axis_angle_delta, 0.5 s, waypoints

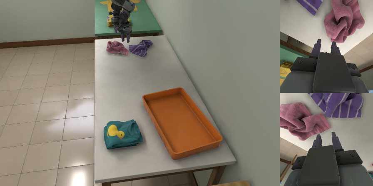R 376 -58 127, 0 2 -100, 82 -57 -1, 36. L 330 119 135, 0 -1 -100, -91 -42 0, 36. Base. Camera 229 -1723 933, 12 77 -63, 99 -15 0

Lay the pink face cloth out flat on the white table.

right position: 0.0 0.5 -7.5; rotation: -0.04 0.01 -1.00 29.4
left position: -0.4 0.6 -0.4; rotation: 0.98 0.21 0.03 0.9
